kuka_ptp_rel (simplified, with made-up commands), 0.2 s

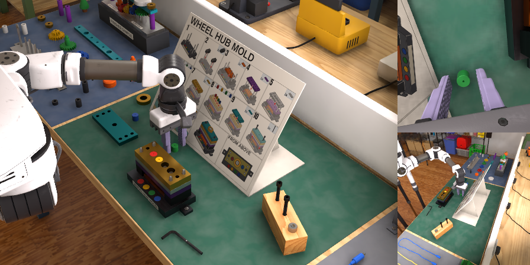R joints -76 91 95 109 91 85 57, 682 170 901, 1 -1 -100, -100 1 -1, 36. Torso joints 672. Base. Camera 56 -748 1861, 47 61 -64, 79 -61 0

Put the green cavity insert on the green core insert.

GRIP(0.0)
